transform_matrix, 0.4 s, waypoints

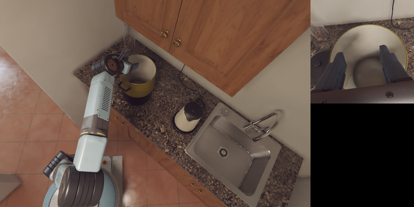R 625 -401 405, 63 -50 -59, -62 -79 0, 58. Camera 31 -395 1123, 43 -14 -89, -10 -99 11
matrix: 0.467 -0.616 0.634 0.625 -0.363 -0.787 -0.498 -0.401 0.806 0.003 -0.592 0.405; gripper: 0.058

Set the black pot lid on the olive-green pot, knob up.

matrix: 0.483 -0.582 0.655 0.636 -0.342 -0.814 -0.470 -0.389 0.806 0.003 -0.592 0.410
